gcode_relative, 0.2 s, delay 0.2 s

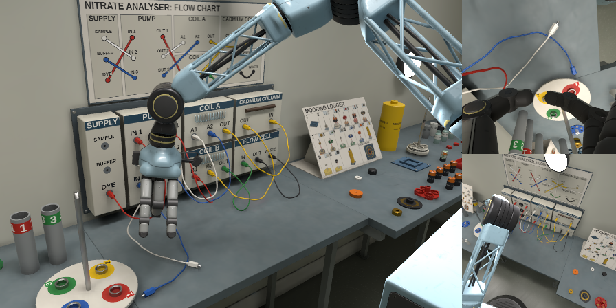R 745 254 166, 7 12 -99, -86 51 0, 17, tips 0 -21 158, 30 125 157, 0 19 160, -30 124 157. Base. Camera 13 701 652, 67 -65 -37, -68 -73 3

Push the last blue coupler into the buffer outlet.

G91 G1 X-27.2 Y16.0 Z-30.7 A1.0 B0.6 C9.1 S16.4
